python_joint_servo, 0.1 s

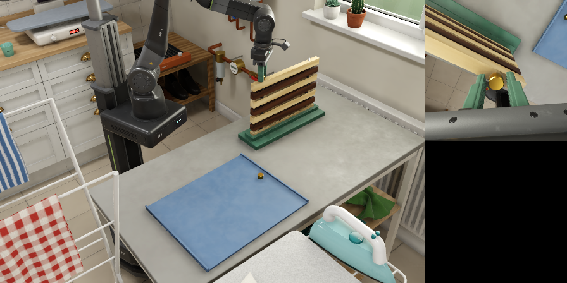R joints -31 27 79 0 73 -164, 510 191 298, 0 0 -100, 25 -97 0, 30. Torso joints 509. Base. Camera 1261 -1156 1146, -48 64 -60, 82 57 -4
arm.servo_j([-0.534, 0.478, 1.386, 0.001, 1.279, -2.861])
arm.gripper.move(0.030)
torso.move(0.509)
base.move(0.000, 0.000, 0.000)

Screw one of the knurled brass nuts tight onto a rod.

arm.servo_j([-0.534, 0.472, 1.394, 0.000, 1.269, -2.914])
arm.gripper.move(0.016)
